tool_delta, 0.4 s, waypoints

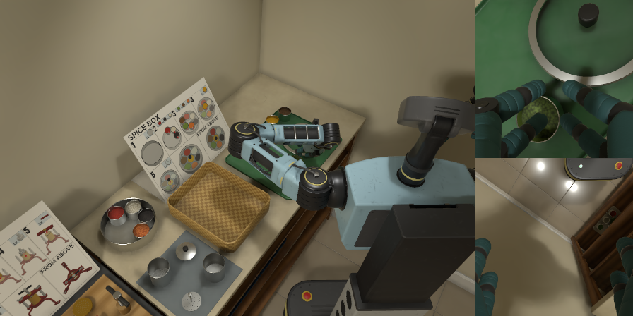R 735 907 894, 0 100 0, -100 0 -1, 112, tips 19 -66 131, 19 66 131, -19 66 131, -19 -66 131. L 256 1079 1009, -23 85 48, 97 21 9, 14, tips 19 15 131, 19 -15 131, -19 -14 131, -19 14 131. Base. Camera 1986, 0 74 67, 100 0 0

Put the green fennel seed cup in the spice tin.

R501501500500500500500t500500500i500500500m500500500r500500500 L497503502499500500501t500499500i500500500m500500500r500500500 B500500500
